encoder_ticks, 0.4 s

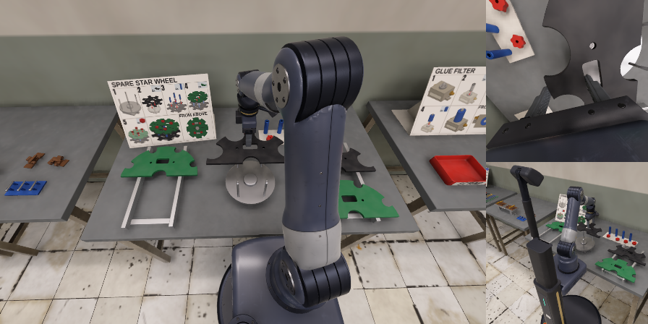R joints -12 37 80 0 63 104, 532 103 180, 0 0 -100, -100 3 0, 69. Torso joints 539. Base. Head -3 54. Camera 14 150 734, 58 -3 -81, -5 -100 0
1908,2470,2956,2048,2764,3229,69,539,0,0,2048,2014,2668

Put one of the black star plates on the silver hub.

1908,2489,2966,2048,2739,3229,59,539,0,0,2048,2014,2668
